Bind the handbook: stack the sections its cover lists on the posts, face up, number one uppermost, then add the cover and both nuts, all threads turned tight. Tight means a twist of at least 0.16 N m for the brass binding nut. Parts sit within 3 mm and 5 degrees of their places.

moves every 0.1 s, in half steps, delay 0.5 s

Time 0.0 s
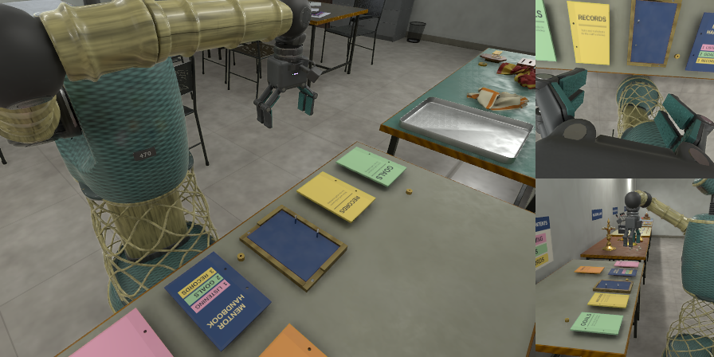C537 R511588427500600500416500445112e422528346

hold
B500500497
B499500490
B498500480
B496500469
B495500459
R498500500 B495500450
R498500498 B494500443
B493500436
B492501429
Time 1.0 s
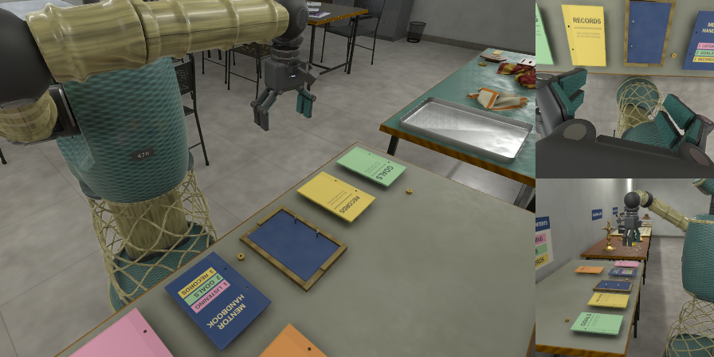C537 R508588423500600500414500449112e418528345

R498498502 B492501424
B491501422
B491501420
B491501419
B491501419
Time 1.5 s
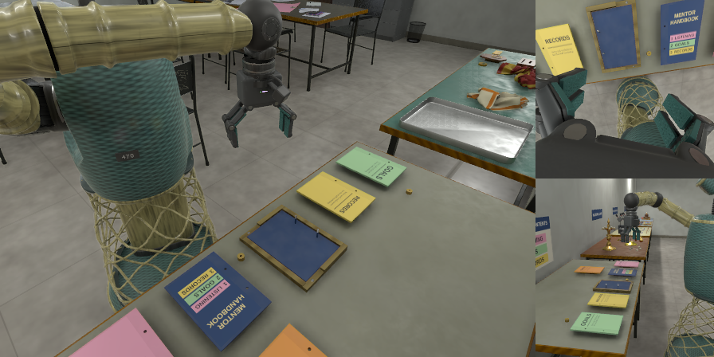C537 R493588401500600501405500468112e391528344

B491501422
B492501426
B492501430
B493501435
B494500442
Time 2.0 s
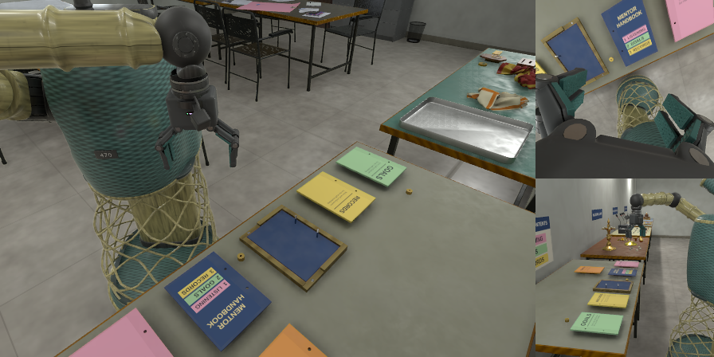C537 R460588376500600501400500500112e341528357

B495500450
B495500459
R502500500 B496500469
B498500479
R504500499 B499500489
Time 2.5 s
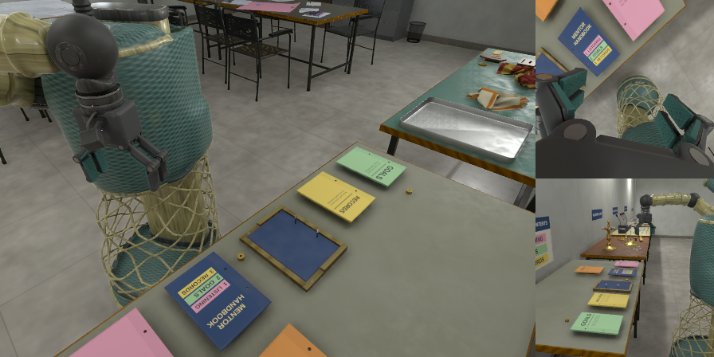C537 R432588366500600501403500523112e315528372

B496500496
B486500500
B472500501
B459500501
B449500501
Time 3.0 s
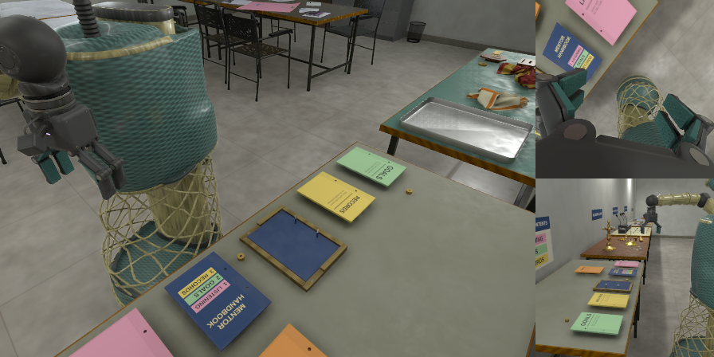C537 R417588363501600500406500535112e300528385

R502500502 B442500501
B439500501
B439500501
B442500500
B449500500
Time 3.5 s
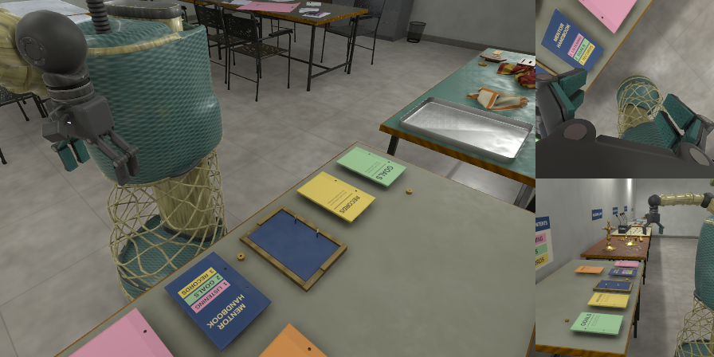C537 R422588375500600501406500535112e303528396

B460500500
B473500500
B487500500
B496500503
B500500508
